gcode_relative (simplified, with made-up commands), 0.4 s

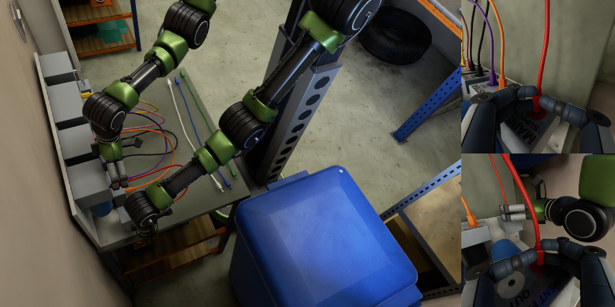R 644 234 240, 10 61 -78, -3 79 61, 4, tips 0 -9 126, 12 11 131, -12 13 131. L 608 256 45, -1 -60 -80, 1 80 -61, 4, tips 0 10 127, 12 -10 130, -12 -13 132. Base. Camera 640 678 1084, -33 -42 -84, -89 43 14

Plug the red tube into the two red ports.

T1 G91 G1 X8.2 Y-1.4 Z1.6 A0.0 B0.0 C0.0 S0.0
T2 G91 G1 X8.1 Y-0.5 Z2.1 A0.0 B0.0 C0.0 S0.0
M100 (base) -0.7 0.0 0.0
